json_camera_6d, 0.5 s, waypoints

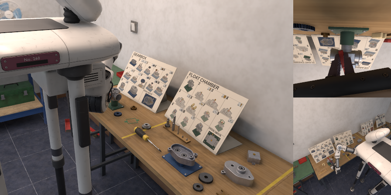R -227 -1 1553, 79 2 61, -60 -12 79, 11. Base. Camera 753, 6 -90 -43
{"arm": {"position": [-0.227, -0.001, 1.553], "rotation": [-0.092, 0.992, 0.085, -0.601, -0.123, 0.790], "gripper": 0.011}, "base": [0.000, 0.000, 0.000]}

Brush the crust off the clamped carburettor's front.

{"arm": {"position": [-0.230, -0.007, 1.567], "rotation": [-0.093, 0.992, 0.086, -0.591, -0.124, 0.797], "gripper": 0.000}, "base": [0.000, 0.000, 0.000]}
